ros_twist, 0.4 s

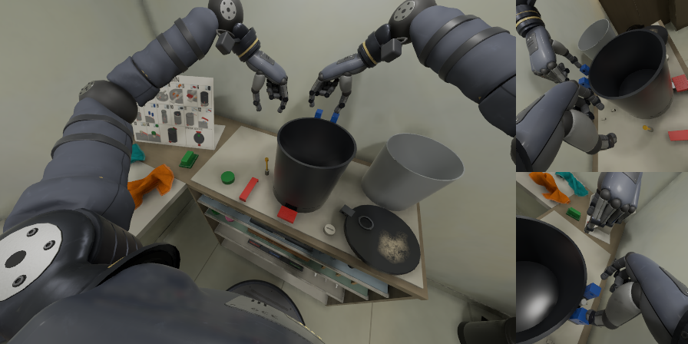R 631 47 277, 0 0 -100, 4 100 0, 38, tips 15 10 124, 15 83 125, 7 43 74, -10 40 66, -21 40 59. L 548 188 282, 0 1 -100, -30 95 1, 28, tips 15 -17 125, 15 -77 125, 7 -43 74, -10 -40 66, -21 -39 59. Base. Camera 120 32 546, 58 26 -77, 41 -91 0

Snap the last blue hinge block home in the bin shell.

right_twist: {linear: {x: -0.001, y: 0.005, z: -0.047}, angular: {x: 0.00, y: 0.00, z: 0.00}}
right_gripper: {position: 0.038}
right_thumb: {thumb_x: 0.000, thumb_y: 0.000, thumb_z: 0.000}
right_index: {index_x: 0.000, index_y: 0.000, index_z: 0.000}
right_middle: {middle_x: 0.000, middle_y: 0.000, middle_z: 0.000}
right_ring: {ring_x: 0.000, ring_y: 0.000, ring_z: 0.000}
right_little: {little_x: 0.000, little_y: 0.000, little_z: 0.000}
left_twist: {linear: {x: 0.000, y: 0.000, z: 0.000}, angular: {x: 0.00, y: 0.00, z: 0.00}}
left_gripper: {position: 0.028}
left_thumb: {thumb_x: 0.000, thumb_y: 0.000, thumb_z: 0.000}
left_index: {index_x: 0.000, index_y: 0.000, index_z: 0.000}
left_middle: {middle_x: 0.000, middle_y: 0.000, middle_z: 0.000}
left_ring: {ring_x: 0.000, ring_y: 0.000, ring_z: 0.000}
left_little: {little_x: 0.000, little_y: 0.000, little_z: 0.000}
cmd_vel: {linear: {x: 0.000, y: 0.000}, angular: {z: 0.000}}
